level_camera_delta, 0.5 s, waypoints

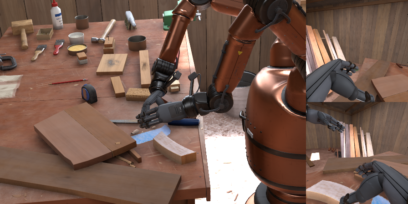R -29 886 1482, 33 68 -66, -82 -14 -55, 70, tips 13 -2 105, 18 80 105, 3 81 105, -10 81 102. L -51 753 1296, -63 54 56, 74 18 65, 70, tips 13 2 105, 18 -81 106, 3 -81 105, -10 -81 102. Camera 985, -3 48 88, 100 6 0

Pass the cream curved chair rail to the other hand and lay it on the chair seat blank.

R513574474500500500500t500500500i500500500m500500500r500500500 L500500500500500500501t500500500i500499501m500500499r500500500
